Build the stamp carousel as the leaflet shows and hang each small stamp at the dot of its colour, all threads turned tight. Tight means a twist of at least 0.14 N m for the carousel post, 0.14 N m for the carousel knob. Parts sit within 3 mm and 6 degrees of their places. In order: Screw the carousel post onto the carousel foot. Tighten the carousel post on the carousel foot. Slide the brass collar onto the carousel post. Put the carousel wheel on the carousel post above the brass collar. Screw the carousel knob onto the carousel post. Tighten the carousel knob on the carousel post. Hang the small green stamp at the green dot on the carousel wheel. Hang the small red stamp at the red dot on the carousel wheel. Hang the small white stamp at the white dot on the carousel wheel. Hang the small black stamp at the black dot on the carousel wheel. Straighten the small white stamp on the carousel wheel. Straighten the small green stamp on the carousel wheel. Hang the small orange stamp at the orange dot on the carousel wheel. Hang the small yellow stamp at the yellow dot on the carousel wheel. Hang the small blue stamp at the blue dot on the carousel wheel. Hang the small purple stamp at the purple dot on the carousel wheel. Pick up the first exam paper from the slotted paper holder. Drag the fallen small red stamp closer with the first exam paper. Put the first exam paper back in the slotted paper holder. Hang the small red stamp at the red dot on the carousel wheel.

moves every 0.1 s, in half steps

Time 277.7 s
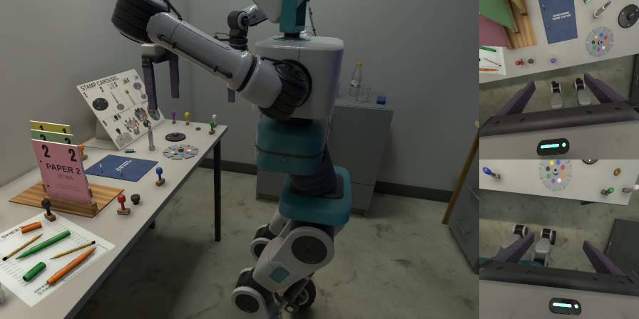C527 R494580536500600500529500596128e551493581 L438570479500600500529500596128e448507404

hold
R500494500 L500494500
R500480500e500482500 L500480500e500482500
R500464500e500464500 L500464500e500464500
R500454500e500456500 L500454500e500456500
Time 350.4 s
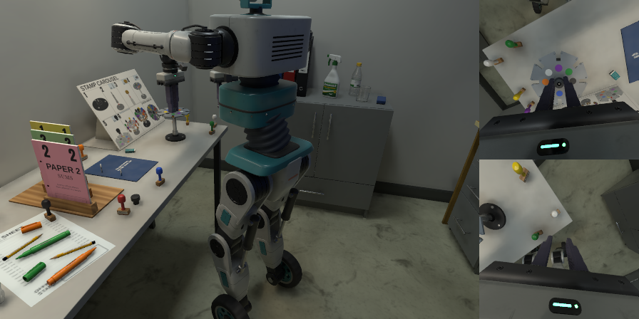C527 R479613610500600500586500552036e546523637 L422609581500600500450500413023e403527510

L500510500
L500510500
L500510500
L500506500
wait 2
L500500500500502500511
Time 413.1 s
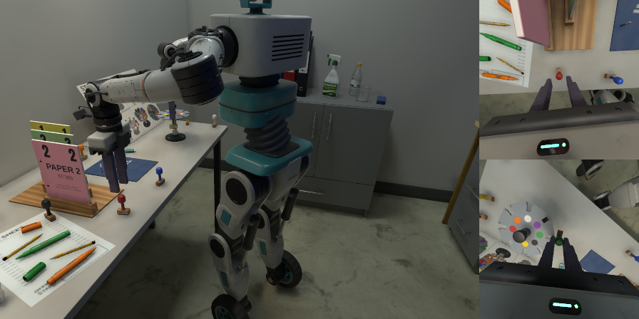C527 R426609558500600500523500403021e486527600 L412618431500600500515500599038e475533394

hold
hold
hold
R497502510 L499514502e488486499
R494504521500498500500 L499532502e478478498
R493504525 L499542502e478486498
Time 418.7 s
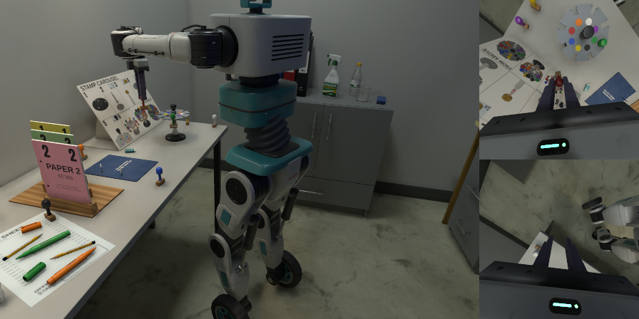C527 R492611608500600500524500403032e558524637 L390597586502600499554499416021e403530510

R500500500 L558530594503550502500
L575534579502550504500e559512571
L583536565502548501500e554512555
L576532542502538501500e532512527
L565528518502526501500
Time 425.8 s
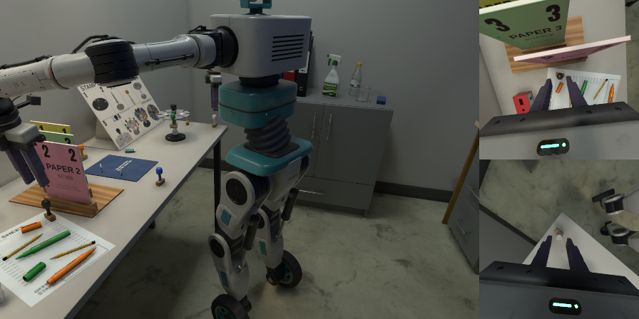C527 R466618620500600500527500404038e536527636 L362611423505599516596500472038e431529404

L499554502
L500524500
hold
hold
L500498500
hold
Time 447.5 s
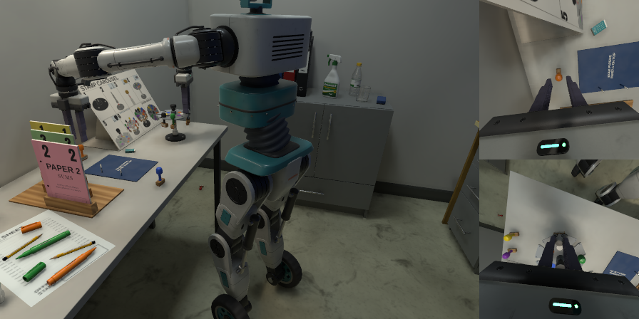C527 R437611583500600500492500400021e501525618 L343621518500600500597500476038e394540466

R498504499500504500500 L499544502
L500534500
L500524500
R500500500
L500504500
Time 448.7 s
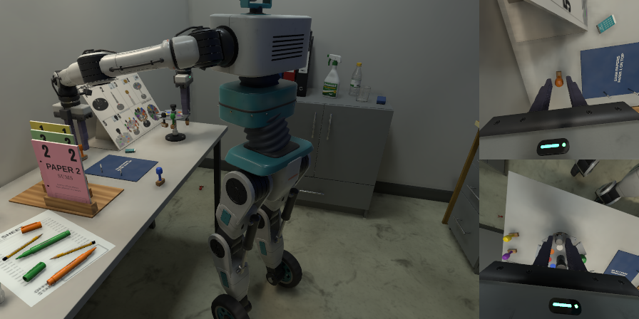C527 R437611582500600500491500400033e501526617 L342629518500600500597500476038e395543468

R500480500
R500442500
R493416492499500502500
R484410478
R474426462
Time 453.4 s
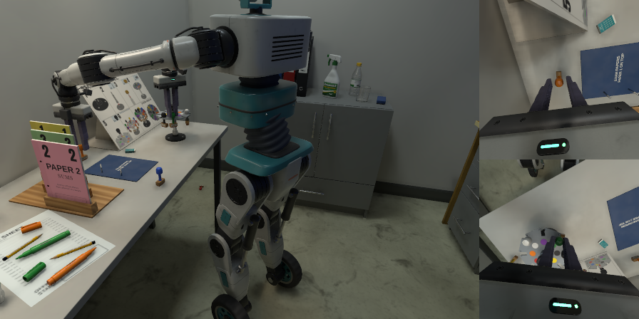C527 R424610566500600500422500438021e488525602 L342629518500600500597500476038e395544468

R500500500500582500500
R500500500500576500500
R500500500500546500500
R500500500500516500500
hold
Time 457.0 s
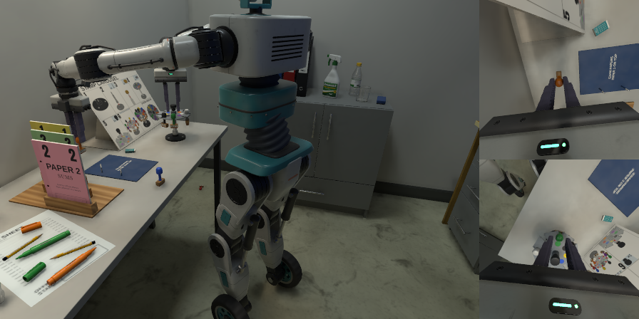C527 R426602566500600501403500477032e489520603 L343619519500600500598500478021e394540466

R540412511498500499500 L521408522500482500500e497458488
R558414520 L541412542500476500500
R576420526 L558416558501472498500
R589430529 L569422571500470497500
R597438532 L574430578500470497500
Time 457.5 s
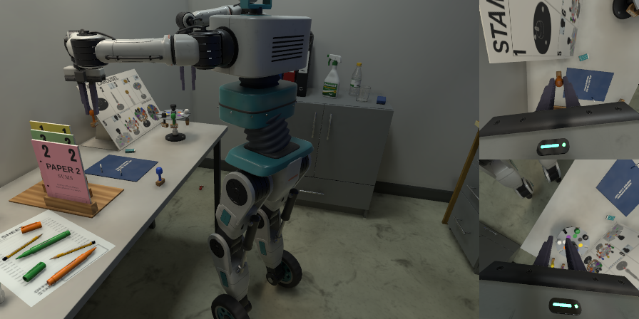C527 R445580573499600500403499477032e504507616 L356596533500600500600500503021e393531466

R601444533 L576444585500470500500
R601448533 L576454588500470500500e503476558
R601450533 L577464593501468498500
R601448533 L576474598501468498500
R598450534 L575484602500470500500
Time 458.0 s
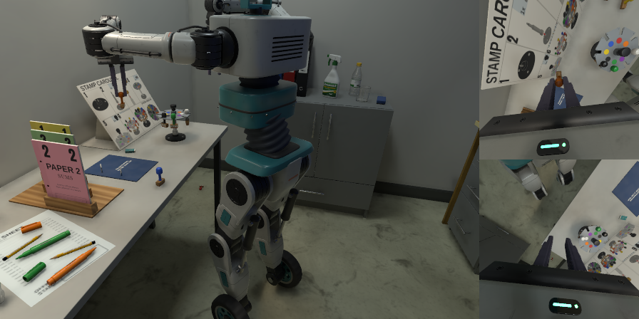C527 R472566582499600500403499477032e529499628 L377585558500600500595501532021e394526483

R592454532 L574492604500470500500
R573464524 L572500602501470498500e529492596
R549476515 L572506602501470498500
R524488509 L572508602502470501500
R508498503 L574514604502470501500
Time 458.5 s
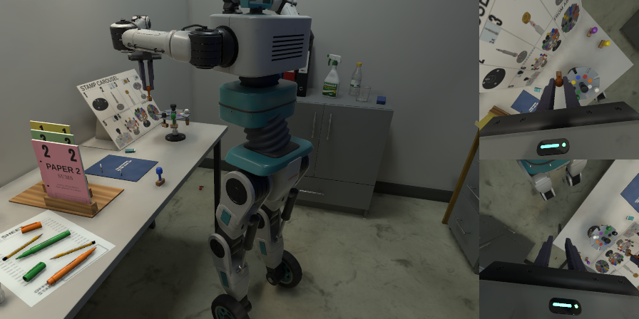C527 R486559587499600500403499477032e547498631 L396586584500600499584500555021e404525510

L576516600502470501500
L580520593502470501500
Re500502500 L581528579502472501500e570506570
L581538559503474500500
L581546530503474500500
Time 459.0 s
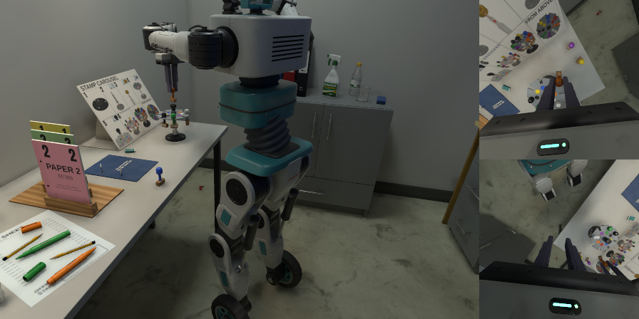C527 R486559587500600500403500477032e546499631 L420594607500600500563501577021e422528532

L578554505501476498500
L562554483500480500500
L544548466500484500500
L534542460501490498500
L528538461500494497500e473514473
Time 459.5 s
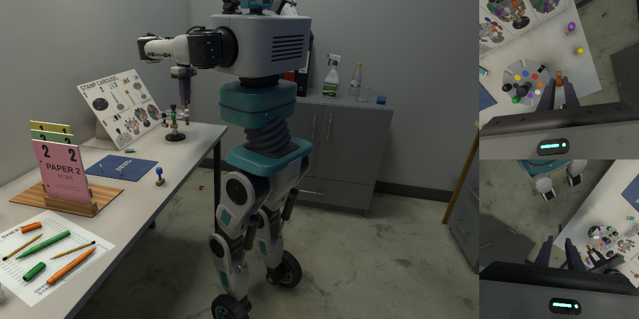C527 R486559587500600500403500477032e546499631 L434607601500600501551500586021e418536528

L517524475e485504486
Le497502498
hold
hold
hold
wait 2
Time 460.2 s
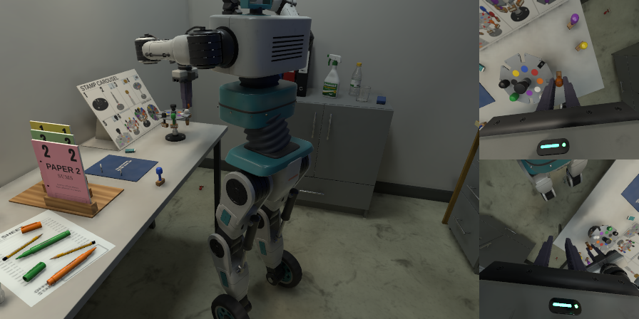C527 R486559587500600500403500477032e546499631 L435609599500600500551500586021e416537526

L493500492
L488502483500502500500
L486502479
L486502479
L488502483
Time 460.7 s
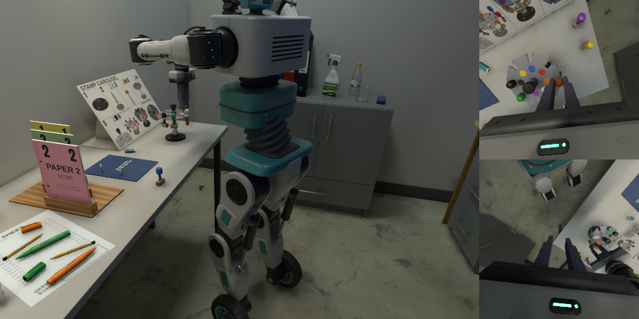C527 R486559587500600500403500477032e546499631 L432610594500600500551500586021e413537522

L490504487
L493504492
L497504495
L500504497
L500504500
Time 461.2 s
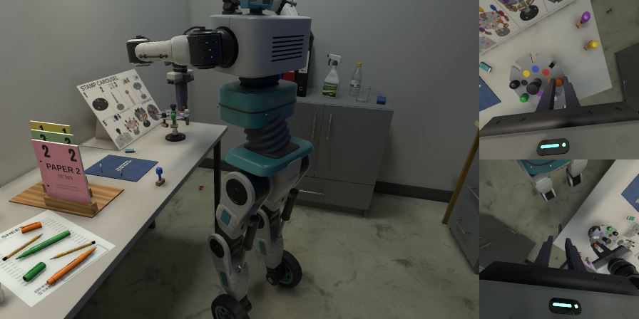C527 R486559587500600500403500477032e546499631 L431611593500600500551500586021e411538520

L500504500
hold
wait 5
L500500500500500500511
hold
hold
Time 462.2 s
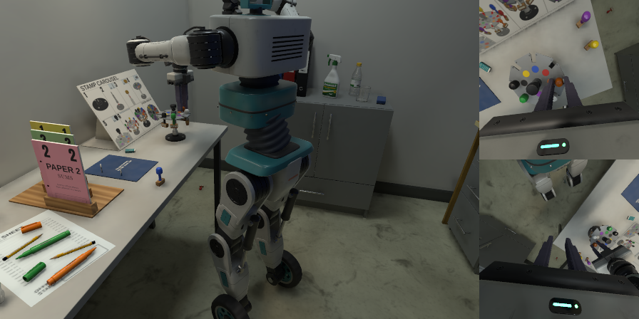C527 R486559587500600500403500477032e546499631 L431611593500600500551500586032e411538520

hold
L500484500
L501454498
L507428488502500501500
L516416470
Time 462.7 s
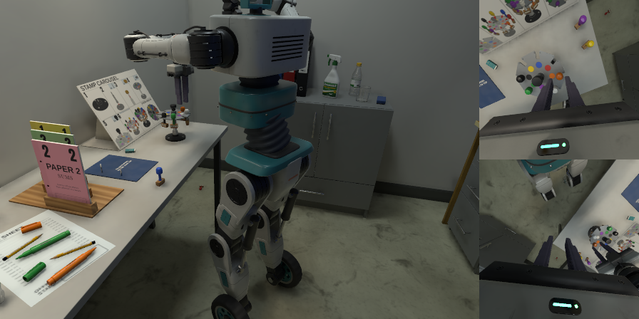C527 R486559587500600500403500477032e546499631 L432600591500600501551500586032e410534519

L519422459e479456476
L519440459
L515464471
L508486486
L502498497
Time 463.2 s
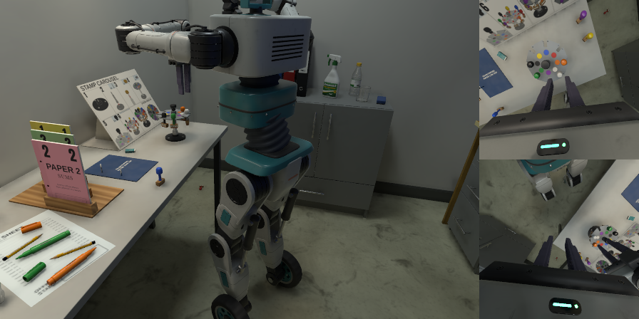C527 R486559587500600500403500477032e546499631 L436589583499600501551500586032e406527514

hold
hold
B500500503
B498500510
B496500521
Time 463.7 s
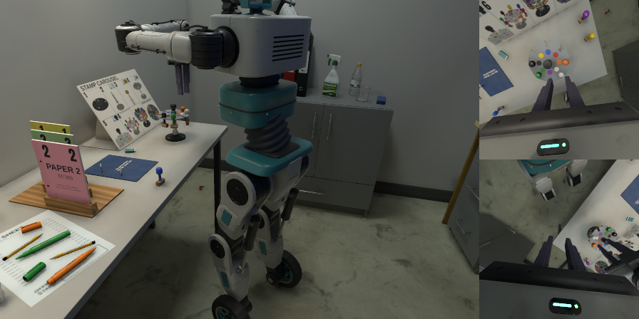C527 R485559586500600500403500475032e545499631 L434589581500600500550500587032e406527513

B494500533
L500500497 B492500544
R499500499 B491499553
L499500499 B490499561
B488499567
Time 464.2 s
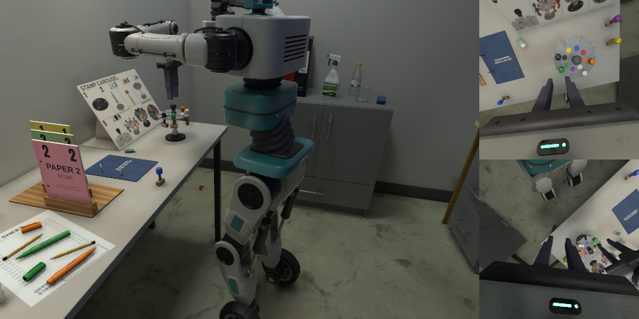C527 R475559576500600500409500459032e526498631 L427589563500600500534500594032e410527490

L499500498 B487500572
B487499576
B487499578
R500500500 B487499577
B487499575
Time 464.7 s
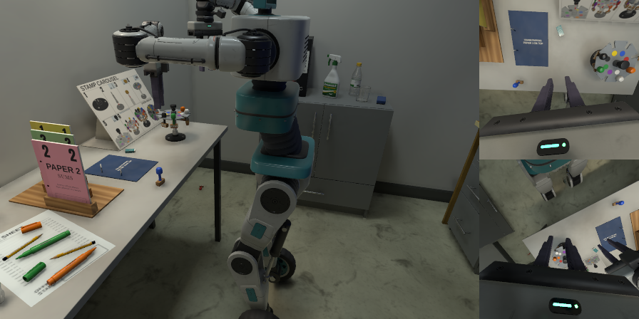C527 R463559556500600500424500435032e496498623 L420589530499600500506500600032e426527454

B487499572
B488499567
B490499559
B492500551
B493500542
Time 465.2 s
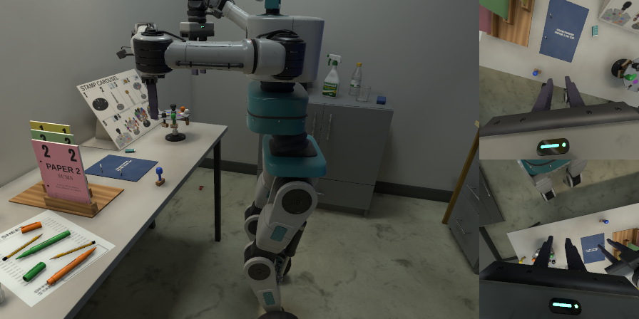C527 R458559536500600500443500418032e474498610 L423589499499600500480500598032e446527430

L500500502 B494500532
R500500502 B496500521
B499500509
L498500502
R500500502
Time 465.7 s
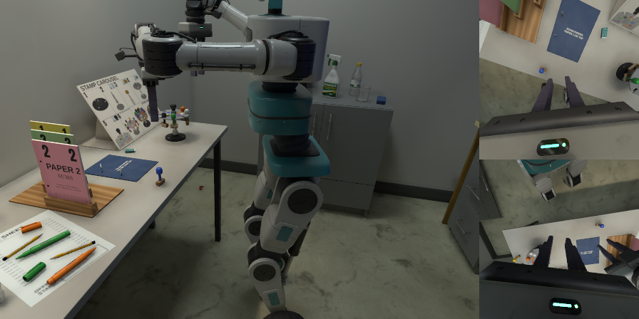C527 R457559532500600500448500415032e468498606 L424589494499600500475500597032e453527424

hold
hold
hold
hold
R491512529500500500506 L491494471
R483526560 L481488438
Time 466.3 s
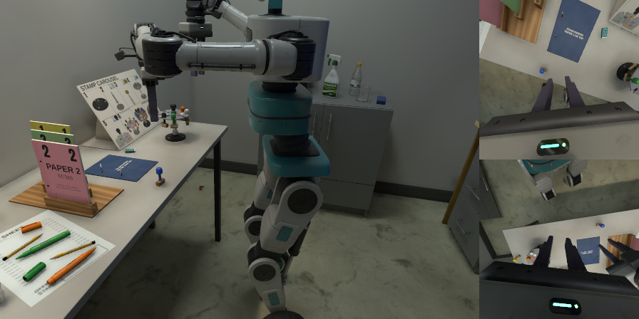C527 R457559534500600500448500415032e470500608 L424588491499600500475500597032e453527422

R476536585 L474484412500500498500
R470542600 L470480399
R468546608 L467480393
R469546610 L467480391e530490434
R469546610 L467480391e531484442
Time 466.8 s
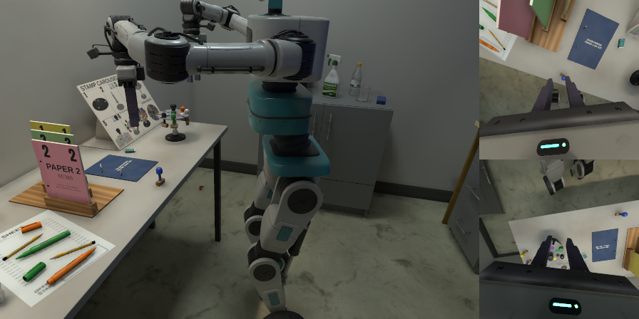C527 R449571561501600499448500415038e486514626 L416583464500600500475500597032e460526404

R469546610e567538538 L467480393
R467546611 L467480393
R465544609 L465478393
R467548609 L469482393
R467546609 L470480401
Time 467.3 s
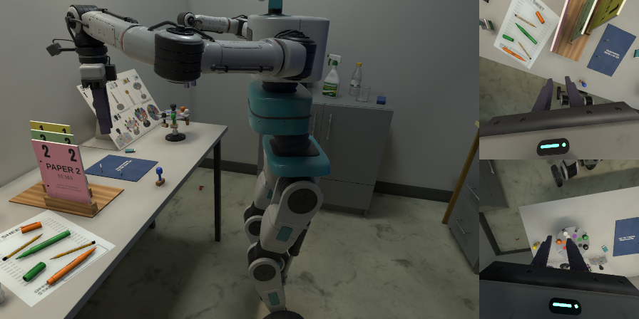C527 R441584591501600499448500415038e501523634 L407578435500600500475500597032e467523392

R468548608 L476484420
R468554606 L481490444
R468564600 L491494471
R469574592
R475582575 L500500500
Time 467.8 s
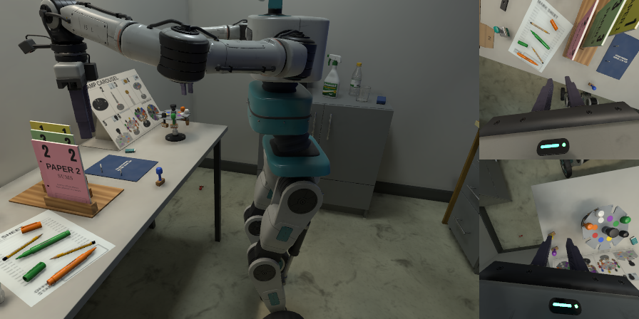C527 R433600619501600499448500415038e505527635 L403575422500600500475500597032e469522390

R478586555
R486580532
R491564511
R496534500
R498510498
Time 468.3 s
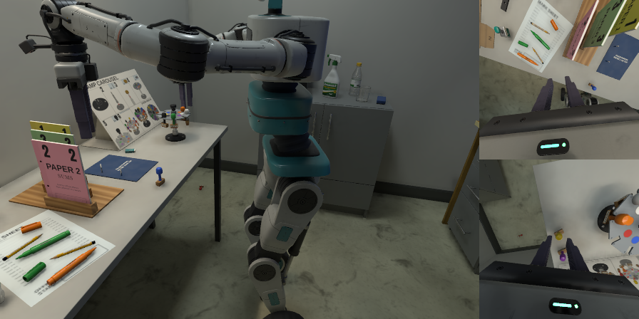C527 R430618627501600500448500415038e501530634 L403575422500600500475500597032e469522390

R498500498500498502500
hold
hold
hold
hold
R500514502
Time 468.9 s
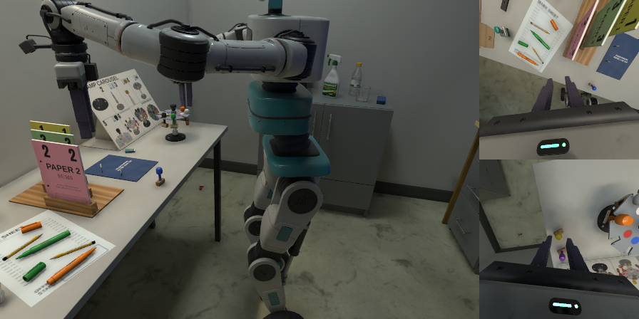C527 R430618627500600500448500414038e502530635 L403575422500600500475500597032e469522390

R498532502e488498497
R498542502
R498542500
R502534500
R500522500500500500476
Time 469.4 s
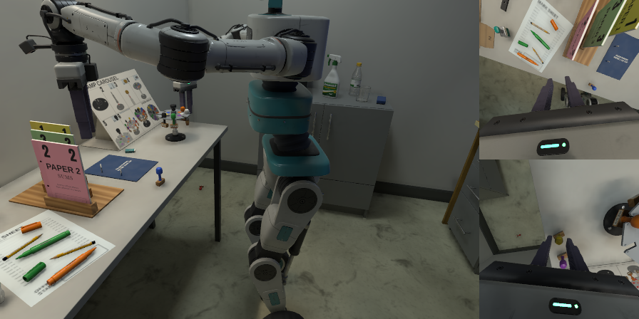C527 R430628627500600500448500414038e498531633 L403575422500600500475500597032e469522390

R500512500
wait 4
R500500500500500500492
hold
hold
R500466500500494502500
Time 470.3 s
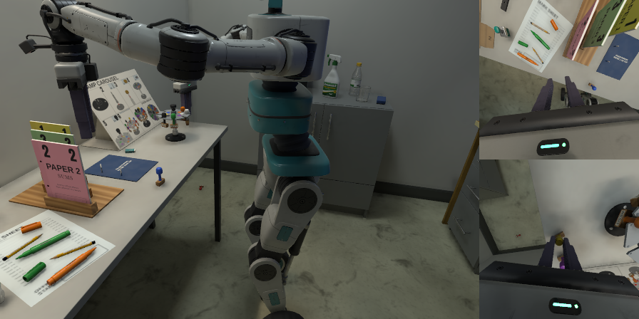C527 R430629627500600500448500414021e498531633 L403575422500600500475500597032e469522390

R498434498500484502500
R487424491500458500500
R476432485500430498500
R465442478500416500500
R461450476502410500500e466484488 Le502500500
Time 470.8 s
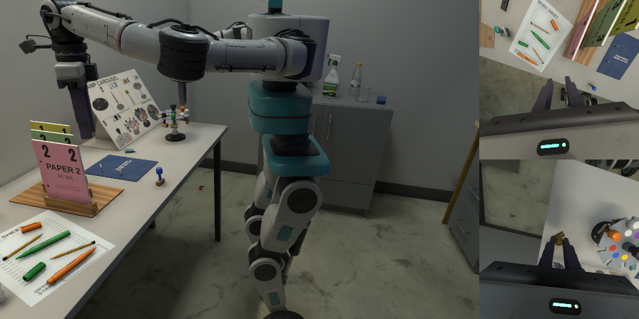C527 R426613625500600500485500401021e498528633 L403575422500600500475500597032e469522390

R458458471502408500500
R454464467500408500500
R453474461500408500500
R455482457500408500500
R452488453500408500500
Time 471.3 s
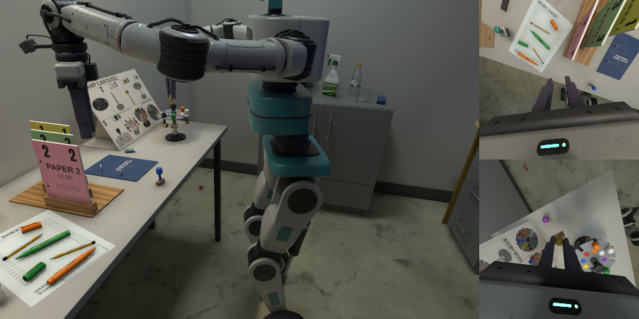C527 R413603615500600500572500431021e486526628 L403575422500600500475500597032e469522390

R452492453500408500500e450490468
R454498451500408502500
R458500449500408502500
R463504446500408502500
R467506443500408502500
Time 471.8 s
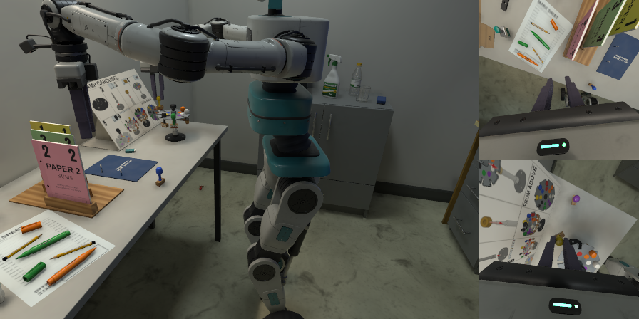C527 R401602601500600499599500511021e473525619 L403575422500600500475500597032e469522390

R477512440502408502500
R489516437502408500500
R498518436500414500500
R509520437500424500500
R515520442500446500500e493498491
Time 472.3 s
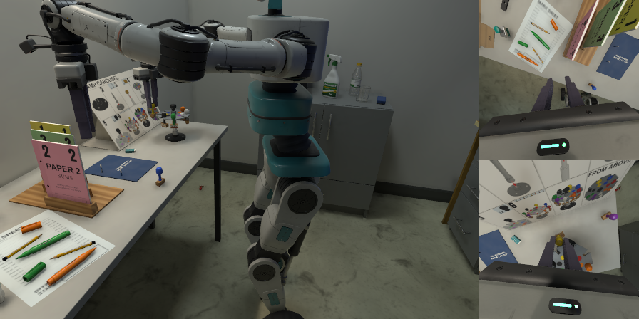C527 R398607584500600500560500580021e467527613 L403575422500600500475500597032e469522390

R518518450498468500500
R513510470498486500500
hold
R500500500
hold
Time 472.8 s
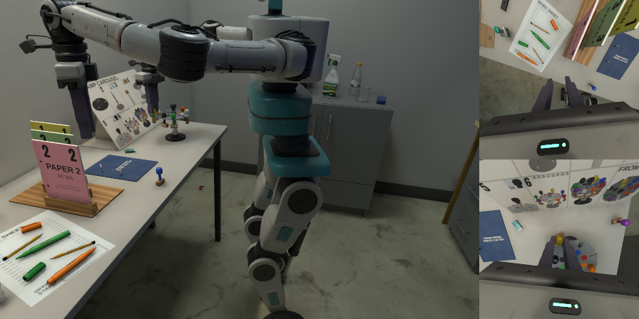C527 R401609577500600500547500588021e466527612 L403575422500600500475500597032e469522390

R500500500
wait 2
R510502503500498500500
R519504504
R523502505500498500500
R525502505
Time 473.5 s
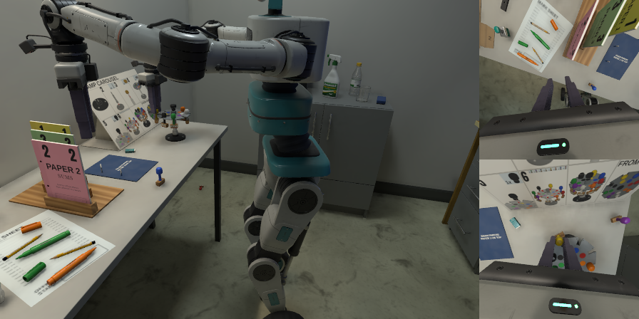C527 R404610578500600500546500589021e468527615 L403575422500600500475500597032e469522390

R521502504500502498500
R517504506500506498500
R511504505
R506506503500504500500
hold
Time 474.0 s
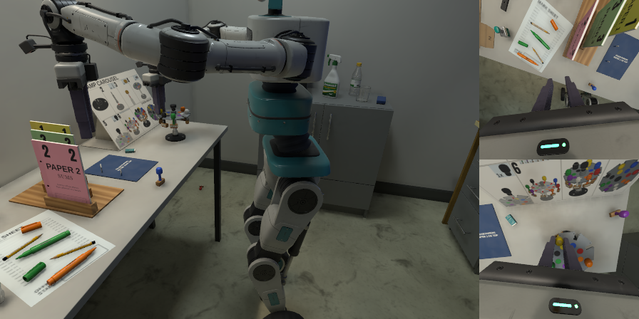C527 R408610579500600499549500587021e471527617 L403575422500600500475500597032e469522390

R500504502
R500502500
R500502500
hold
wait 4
R500500500500500500511
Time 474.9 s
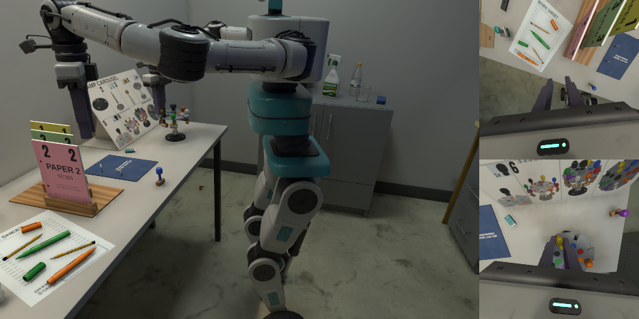C527 R408611579500600500550500587021e471528617 L403575422500600500475500597032e469522390

hold
hold
hold
R500480500
R500448500
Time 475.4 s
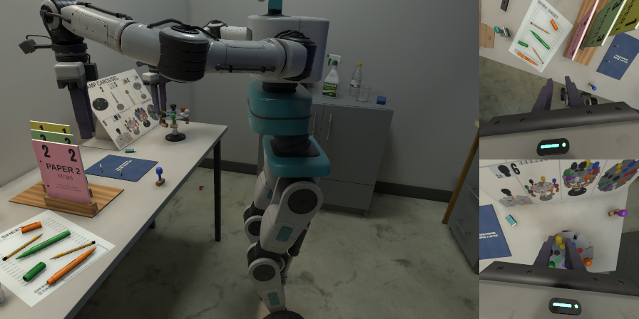C527 R408608579500600500550500587032e471527617 L403575422500600500475500597032e469522390

R503422488502500502506
R508412465
R513418438
R518434411500500498500
R522450393e465468458
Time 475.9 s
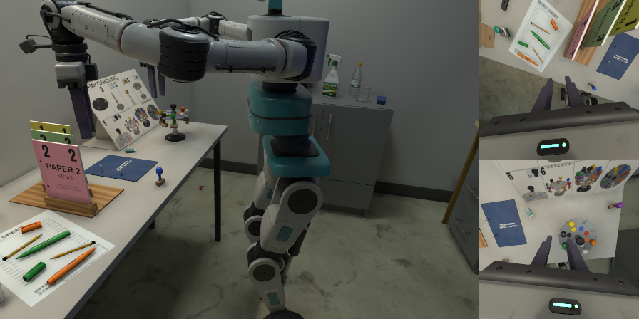C527 R411588563500600501550500587038e469519614 L403575422500600500475500597032e469522390

R524464380e460470448
R525476374e457478441
R525484370e453484429
R525494370e454488421
R525506370e458492416
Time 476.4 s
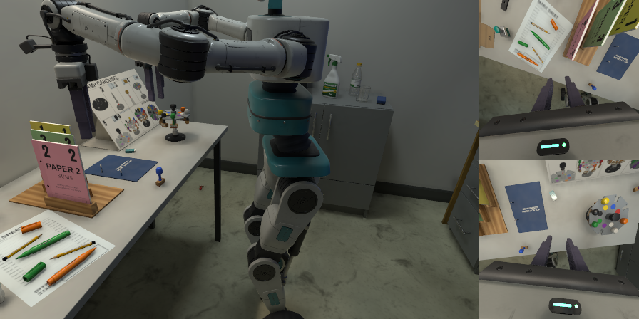C527 R418583529500600501550499587038e457513596 L403575422500600500475500597032e469522390

R525516372
R525526374
R526536376
R524544378
R522552383
